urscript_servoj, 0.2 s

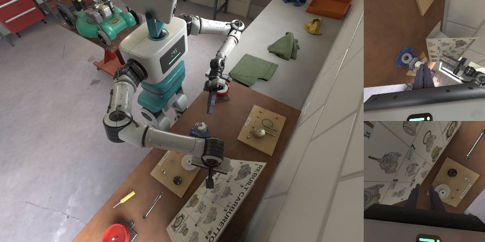R joints 115 46 -121 73 -70 84 -84, 546 -360 141, 0 0 -100, -96 -27 0, 32. L joints 75 41 -92 127 42 -30 161, 406 -86 141, 31 -84 -45, 65 -16 74, 1. Torso joints 395. Base. Camera 590 -533 864, -33 39 -86, 83 55 -7
servoj([2.0116, 0.8003, -2.1146, 1.2786, -1.2171, 1.4603, -1.4715]) # right
rq_move(192) # right
servoj([1.3132, 0.7096, -1.6002, 2.2181, 0.7253, -0.5197, 2.8071]) # left
rq_move(253) # left
set_torso([0.395])
set_base([0.000, 0.000, 0.0000])

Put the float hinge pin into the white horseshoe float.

servoj([2.0100, 0.8008, -2.1147, 1.2775, -1.2169, 1.4592, -1.4729]) # right
servoj([1.0410, 0.7111, -1.5183, 2.2270, 0.5164, -0.4625, 2.8462]) # left
rq_move(255) # left
set_base([0.000, 0.000, 0.0001])
